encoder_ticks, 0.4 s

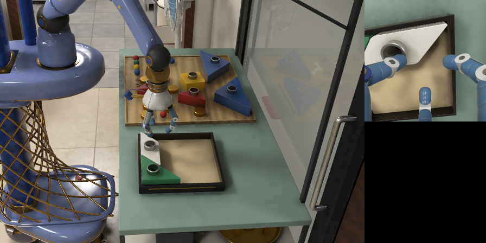R joints 43 43 -8 88 7 49 -103, 408 -393 935, 0 -1 -100, 65 76 0, 54, tips 0 -36 147, 30 17 147, -30 17 147. Torso joints 586. Base. Camera 315 -1566 1796, 12 81 -58, 99 -11 5
2534,2534,1952,3052,2132,2607,876,54,0,-36,147,30,17,147,-30,17,147,586,0,0,2048

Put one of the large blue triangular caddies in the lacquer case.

2396,2488,1945,3122,2131,2588,1051,62,0,-39,147,34,19,147,-34,20,147,586,0,0,2048
